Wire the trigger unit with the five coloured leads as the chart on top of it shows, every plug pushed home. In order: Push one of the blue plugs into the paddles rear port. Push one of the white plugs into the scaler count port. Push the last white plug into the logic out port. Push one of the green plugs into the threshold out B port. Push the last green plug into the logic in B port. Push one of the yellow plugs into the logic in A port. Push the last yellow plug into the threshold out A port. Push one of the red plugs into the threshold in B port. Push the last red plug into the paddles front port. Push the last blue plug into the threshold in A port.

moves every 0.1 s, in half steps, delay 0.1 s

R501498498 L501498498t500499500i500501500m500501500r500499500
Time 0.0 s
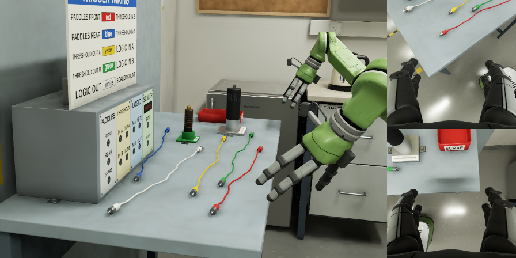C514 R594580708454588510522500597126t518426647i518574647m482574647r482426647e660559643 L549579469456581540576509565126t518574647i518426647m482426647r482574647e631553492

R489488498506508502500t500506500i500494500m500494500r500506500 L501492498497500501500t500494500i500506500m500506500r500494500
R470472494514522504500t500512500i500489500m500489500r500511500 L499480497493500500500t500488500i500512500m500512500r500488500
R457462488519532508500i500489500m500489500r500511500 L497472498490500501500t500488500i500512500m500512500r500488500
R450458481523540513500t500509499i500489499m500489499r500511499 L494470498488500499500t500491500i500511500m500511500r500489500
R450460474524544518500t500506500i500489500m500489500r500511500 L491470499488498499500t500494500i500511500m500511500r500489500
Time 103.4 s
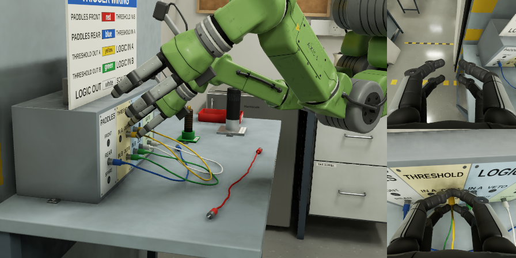C514 R466573545427566519525499597000t518497645i518505645m482509647r482491647e578551565 L475535438423561517521500598025t518521647i518479647m482479647r482521647e571540468

R493500503
R501500503t500531477i500456462m500452459r500548459
R503500502t500522485i500465474m500461472r500538472
Rt500503496i500489493m500486491r500514491
Rt500488501i500509500m500506499r500494499
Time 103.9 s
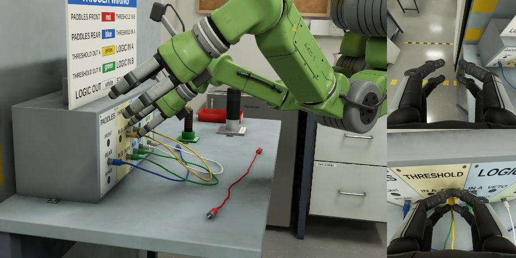C514 R466573545427565519525499597000t518496645i518505645m482509647r482491647e579552565 L474536438423562517521500598025t518521647i518479647m482479647r482521647e571540468

Rt500488502i500512501m500509500r500491500
Rm500510501r500490501
Rm500507501
Ri500503501m500502500r500498500
Rt500499500
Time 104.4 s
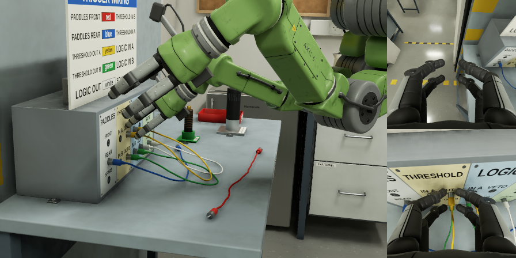C514 R466573546426565520525499597016t518484646i518516646m482518646r482482646e579552565 L474536438423562517521500598025t518521647i518479647m482479647r482521647e571540468

Rm500499500
Rr500501500
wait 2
R519480496
R541464489499496502500
R555470479499486502500
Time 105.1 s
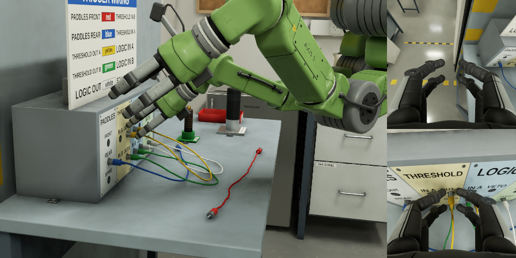C514 R467572545426565520525499597018t518483646i518517647m482517646r482483646e580552565 L474536438423562517521500598025t518521647i518479647m482479647r482521647e571540468

R560488471500476500500
R562502464500470500500
R558512464500466500500t500497500i500503500m500503500r500497500
R554518462500462500500t500496500i500504500m500504500r500496500
R551518459500462500500
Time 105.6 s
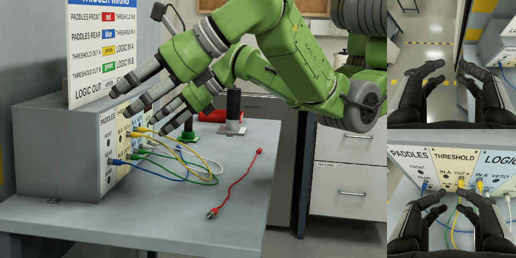C514 R482569537423564503504500600019t518482646i518517647m482518646r482482646e593555570 L474535438423562517521500598025t518521647i518479647m482479647r482521647e571540468

R549518458500462500500m500502500
R547520459499462502500
R543522457497464501500
R539524456498464499500
R534524456500462500500
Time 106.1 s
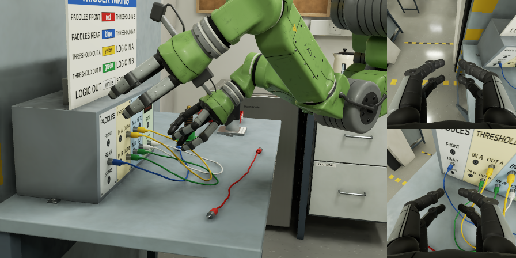C514 R494575525426564477470500595026t518479646i518521647m482521646r482479646e604558576 L474536438423562517521500598025t518521647i518479647m482479647r482521647e571540468

R531524453499462502500
R531524453497462501500
R531526453498462499500
R530524455500462500500
R529524457499462502500
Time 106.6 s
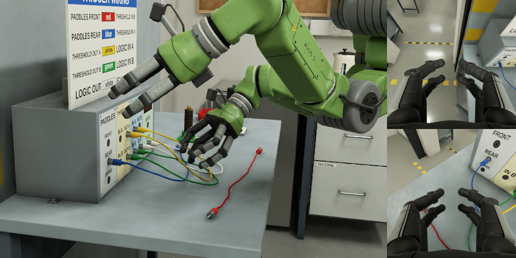C514 R503581511438564454440500580026t518479646i518521647m482521647r482479646e606560578 L474536438423562517521500598025t518521647i518479647m482479647r482521647e571540468

R530522458497462501500
R530520458498464499500
R531520461498464499500
R529518464499466502500
R524516471500472500500
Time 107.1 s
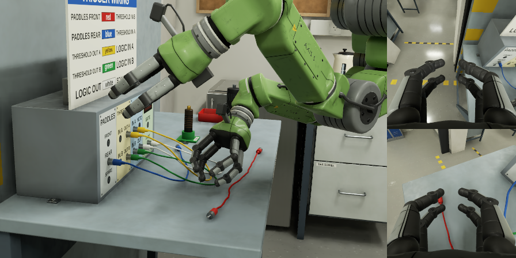C514 R510587499457563436417500556026t518479646i518521647m482521647r482479646e604561577 L474536438423562517521500598025t518521647i518479647m482479647r482521647e571540468

R519510479500478500500
R512504489498488499500
hold
hold
hold
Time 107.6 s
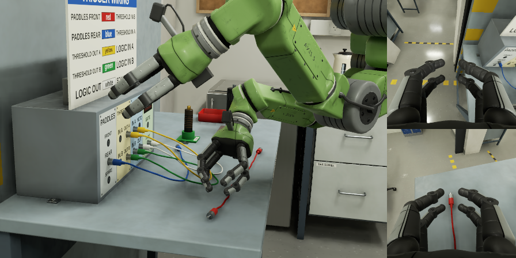C514 R514590494467563429409500542026t518479646i518521647m482521647r482479646e602562575 L474536438423562517521500598025t518521647i518479647m482479647r482521647e571540468

hold
R501516496
R499530487502500501500
R497536486
R496530488
R498528492
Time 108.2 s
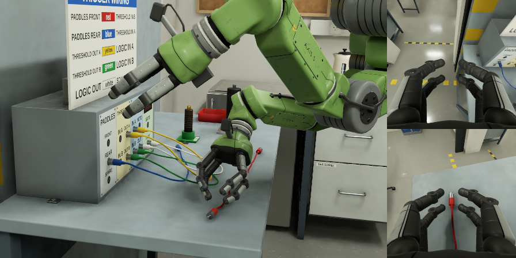C514 R514595492467563430409500542026t518479646i518521647m482521647r482479646e601563575 L474536438423562517521500598025t518521647i518479647m482479647r482521647e571540468

R498522492500500500500
R501514496
hold
R503502502
Rt500502500i500497500m500498500r500502500
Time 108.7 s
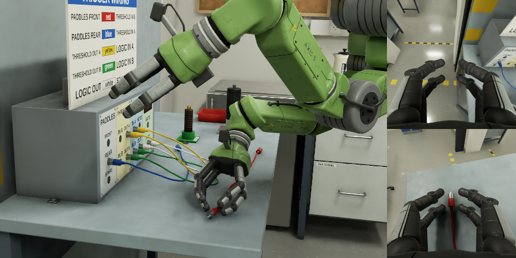C514 R513600490467563430409500542026t518479646i518521647m482521646r482479646e599564574 L474536438423562517521500598025t518521647i518479647m482479647r482521647e571540468

Rt500505500i500495500m500496500r500504500
hold
Rt500505500i500495500m500495500r500504500
Rt500505500i500495500m500495500r500504500
Ri500495500r500504500
Rt500505500i500495500m500495500r500504500
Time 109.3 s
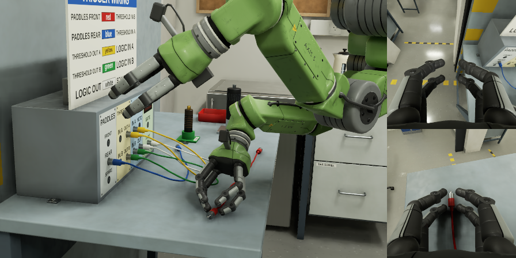C514 R513600490467563430409500542013t518485646i518515647m482517647r482483646e600564574 L474536438423562517521500598025t518521647i518479647m482479647r482521647e571540468

Rt500505500i500495500m500495500r500504500
Ri500495500m500495500r500504500
Rt500505500i500495500m500495500r500504500
Rt500505500i500495500m500499500r500499500
Rt500505498i500492496m500490496r500509497
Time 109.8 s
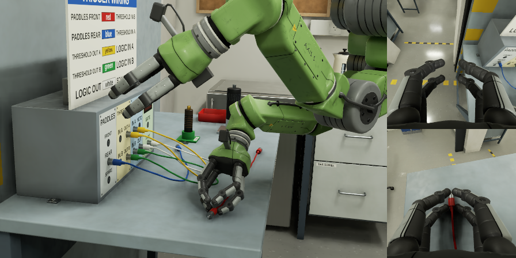C514 R513600490467563430409500542000t518492646i518508647m482513647r482487647e600564574 L474536438423562517521500598025t518521647i518479647m482479647r482521647e571540468

hold
Rt500503498i500494497m500492498r500507498
Rm500495499
hold
hold
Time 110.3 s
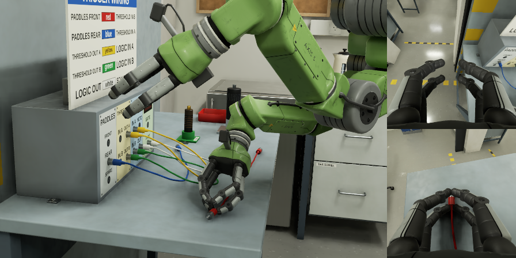C514 R513600490467563430409500542000t518494646i518506646m482509646r482490646e600564574 L474536438423562517521500598025t518521647i518479647m482479647r482521647e571540468

R501478506500502500500
R497456512502506501500t500503499i500495498
R484456521501518503500
R471476529502528504500
R463484531504534505500
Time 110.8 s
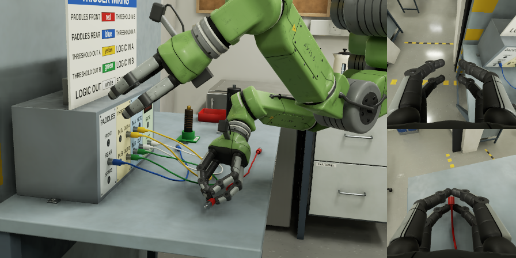C514 R511594492463564432412499547000t518494646i518506646m482509646r482490646e600562574 L474536438423562517521500598025t518521647i518479647m482479647r482521647e571540468

R460486531503536507500
R457486532503538507500
R456484533504538505500
R456480531505538503500
R456480531505538503500t500502498i500496498
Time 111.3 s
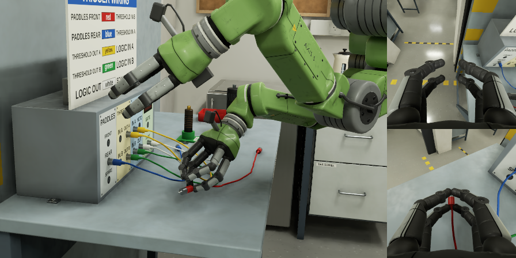C514 R499590501441563450432494573000t518494646i518506646m482509646r482490646e600561574 L474536438423562517521500598025t518521647i518479647m482479647r482521647e571540468

R455478532504536505500
R453478531505536503500
R454476529505538503500t500502499
R456476531507538504500
R456480533508536503500
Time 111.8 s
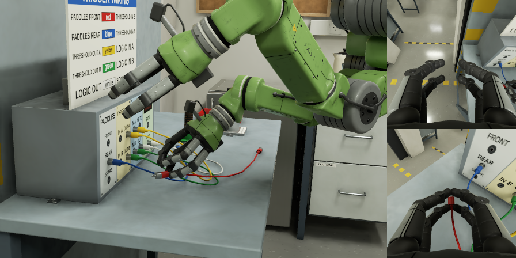C514 R486585509427563475459489591000t518493646i518506646m482509646r482490646e594559569 L474536438423562517521500598025t518521647i518479647m482479647r482521647e571540468

R459482533506536502500
R462486535506538502500
R467492536509538501500
R475498538510536499500
R485506541512534501500
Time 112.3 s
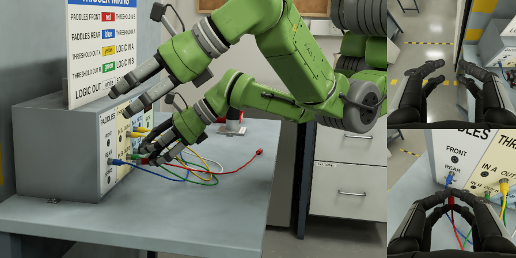C514 R474582519422563505492482598000t518493646i518506646m482509646r482490646e584555561 L474536438423562517521500598025t518521647i518479647m482479647r482521647e571540468

R493518543512534501500
R497524544512530501500
R488526536510522499500
R480524523506512499500
R485514512
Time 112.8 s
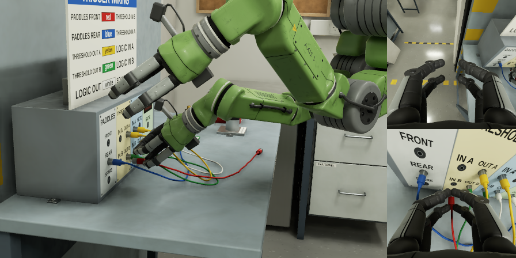C514 R471586530427561532518473594000t518493646i518506646m482509646r482490646e578554556 L474536438423562517521500598025t518521647i518479647m482479647r482521647e572540468

hold
R503500502
hold
hold
R502498501
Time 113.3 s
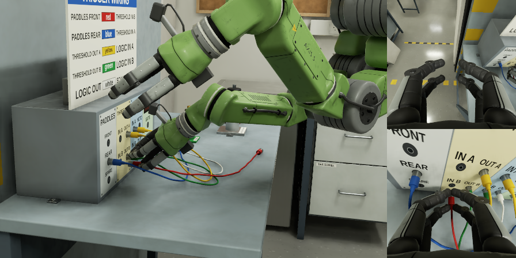C514 R469588531428561533520472594000t518493646i518506646m482509646r482490646e576553556 L474536438423562517521500598025t518521647i518479647m482479647r482521647e572540468

hold
hold
hold
R498498503500502500500
R493496507
R490496508
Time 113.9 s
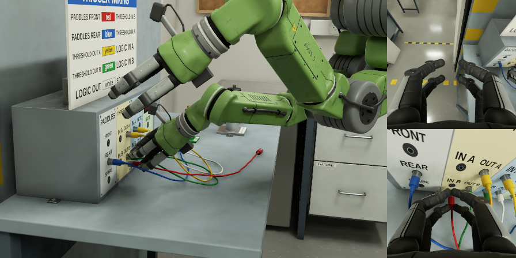C514 R468588531428561534520472594000t518493646i518506646m482509646r482490646e576553555 L474536438423562517521500598025t518521647i518479647m482479647r482521647e571540468

R489498505
R489498505
R489498505
R491498503
R488498504
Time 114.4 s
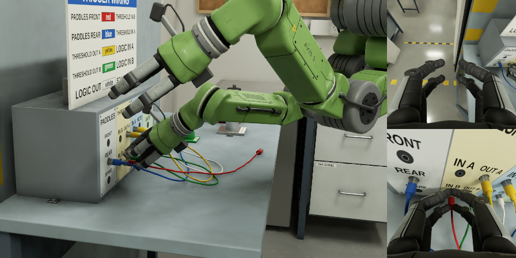C514 R465588532428561534521472594000t518493646i518506646m482509646r482490646e574552555 L474536438423562517521500598025t518521647i518479647m482479647r482521647e571540468

R484498506
R481498507
R481498507
R481500507
hold
